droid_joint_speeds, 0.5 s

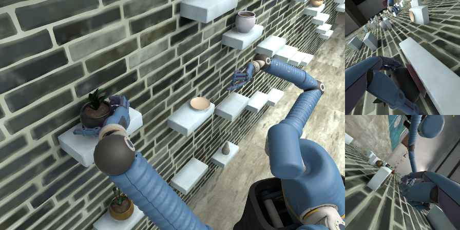R joints 111 138 -36 136 -10 38 63, 371 -474 1097, 99 -7 -12, 7 100 3, 0, tips 35 90 107, 30 118 142, 6 30 68, -9 28 62. L joints 140 15 -39 45 117 -82 -108, 929 52 1330, 68 -67 -29, 69 72 -5, 116, tips 15 27 139, 23 -111 142, 6 -111 142, -11 -111 137. Torso joints 22. Camera 782 658 1836, -9 -76 -64, -99 11 1

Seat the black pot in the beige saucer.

[0.00, 0.00, 0.00, 0.00, 0.00, 0.00, 0.00, 1.00, 0.000, 0.000, 0.000, 0.000, 0.000, 0.000, 0.000, 0.000, 0.000, 0.000, 0.000, 0.000, 0.00, 0.00, 0.00, 0.00, 0.00, 0.00, 0.00, 0.00, 0.000, 0.000, 0.000, 0.000, 0.000, 0.000, 0.000, 0.000, 0.000, 0.000, 0.000, 0.000, 0.000]
